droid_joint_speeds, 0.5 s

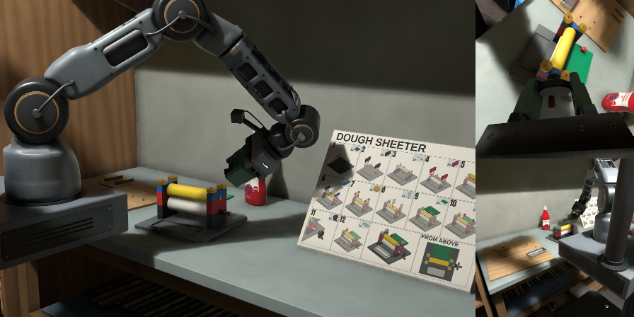R joints 35 51 87 30 90 -10, 439 -154 146, -24 78 -59, 69 56 46, 42. Torso joints 450. Base. Camera -605 -1067 483, 74 64 -22, 66 -75 0

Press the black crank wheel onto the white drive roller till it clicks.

[0.21, 0.47, -0.19, 0.40, 0.01, 0.07, 0.66, 0.000, 0.000, 0.000, 0.000]
